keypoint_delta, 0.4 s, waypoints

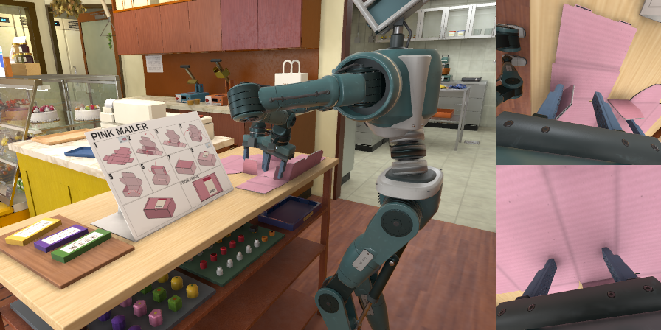R 21 413 1355, -10 98 -14, 83 0 -56, 78. L 84 384 1172, -15 96 23, -79 -26 56, 51. Base. Camera 430, -1 29 96, 100 2 0

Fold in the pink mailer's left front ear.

R503513498497500502504499496 L511485556509506493502499497 B500500500
